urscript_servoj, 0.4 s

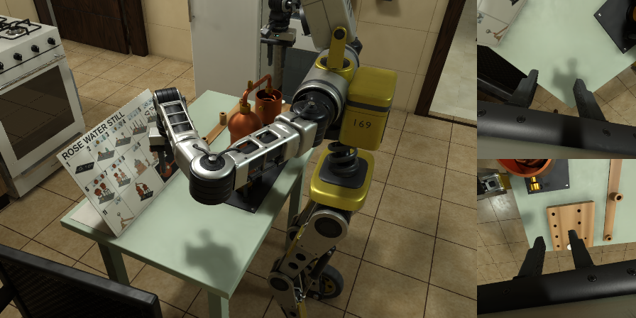R joints 104 69 -74 136 -64 106 -21, 275 -241 325, 0 1 -100, 100 3 0, 36. L joints 95 70 -90 117 -86 94 -17, 380 300 232, 0 0 -100, -90 -44 0, 54. Torso joints 456. Base. Camera -114 1033 945, 30 -72 -62, -92 -39 0
servoj([1.8120, 1.2130, -1.2835, 2.3690, -1.1257, 1.8520, -0.3702]) # right
rq_move(172) # right
servoj([1.6584, 1.2277, -1.5647, 2.0431, -1.5049, 1.6355, -0.2946]) # left
rq_move(129) # left
set_torso([0.456])
set_base([0.000, 0.000, 0.0000])

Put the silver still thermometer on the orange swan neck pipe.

servoj([1.5937, 1.5009, -1.3808, 2.3839, -1.4182, 1.7182, -0.7507]) # right
